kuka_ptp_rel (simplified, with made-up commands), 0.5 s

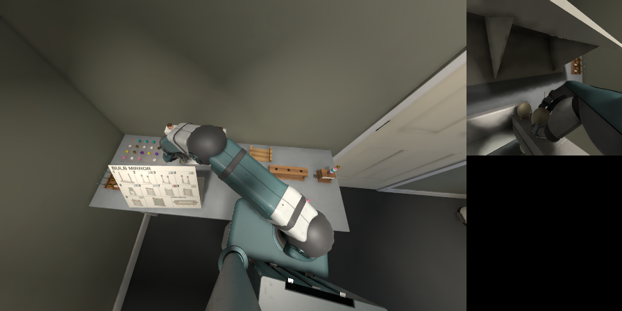R joints -66 63 76 18 -71, 346 587 158, 57 -10 -81, -50 74 -45, 29, tips 16 24 124, 21 68 125, 4 69 125. Torso joints 796. Base. Head 12 62. Camera 3 187 949, 46 10 -88, 22 -98 0

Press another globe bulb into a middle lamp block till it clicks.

PTP_REL {A1 1.21, A2 1.38, A3 -2.83, A4 1.52, A5 -0.42}
GRIP(14.7)
